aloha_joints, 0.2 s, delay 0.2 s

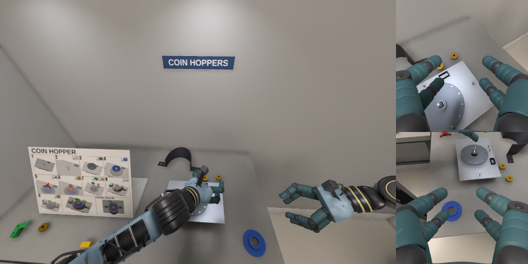R joints -46 42 52 130 112 -89 21, 286 -302 227, 20 76 -62, 97 -26 0, 38, tips 19 -27 131, 19 27 131, -19 27 131, -19 -27 131. L joints 24 19 -60 129 5 -72 120, 407 -86 204, 61 -55 -57, -67 -74 -1, 54, tips 19 35 131, 19 -35 131, -19 -35 131, -19 34 131. Torso joints 811. Base. Camera 137 -11 663, 77 -8 -63, -11 -99 0
[0.411, 0.326, -1.054, 2.243, 0.093, -1.259, 2.100, 0.48, 0.019, 0.035, 0.131, 0.019, -0.035, 0.131, -0.019, -0.035, 0.131, -0.019, 0.034, 0.131, -0.807, 0.727, 0.908, 2.267, 1.953, -1.562, 0.358, 0.34, 0.019, -0.027, 0.131, 0.019, 0.027, 0.131, -0.019, 0.027, 0.131, -0.019, -0.027, 0.131, 0.811, 0.000, 0.000, 0.000]

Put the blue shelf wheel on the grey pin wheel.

[0.370, 0.265, -1.253, 2.085, 0.060, -1.037, 2.035, 0.49, 0.019, 0.035, 0.131, 0.019, -0.035, 0.131, -0.019, -0.035, 0.131, -0.019, 0.035, 0.131, -0.808, 0.726, 0.907, 2.268, 1.951, -1.561, 0.357, 0.34, 0.019, -0.026, 0.131, 0.019, 0.027, 0.131, -0.019, 0.028, 0.131, -0.019, -0.028, 0.130, 0.812, 0.000, 0.000, -0.001]
